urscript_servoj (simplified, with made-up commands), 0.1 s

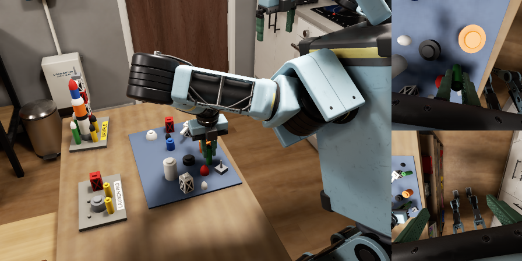R joints 121 8 -68 87 101 -114 83, 432 2 344, 0 0 -100, 0 -100 0, 110. L joints -33 121 27 131 85 -56 47, 349 320 55, 0 1 -100, -27 -96 -1, 18. Torso joints 459. Base. Camera -395 772 768, 71 -39 -58, -52 -85 -6
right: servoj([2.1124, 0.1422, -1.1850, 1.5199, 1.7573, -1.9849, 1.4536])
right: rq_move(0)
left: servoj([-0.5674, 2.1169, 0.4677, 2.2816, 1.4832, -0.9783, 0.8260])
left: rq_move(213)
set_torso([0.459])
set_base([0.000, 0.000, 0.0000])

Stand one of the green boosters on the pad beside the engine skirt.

left: servoj([-0.5605, 2.1150, 0.4679, 2.2836, 1.4887, -0.9829, 0.8229])
left: rq_move(255)
set_base([0.000, 0.000, -0.0002])
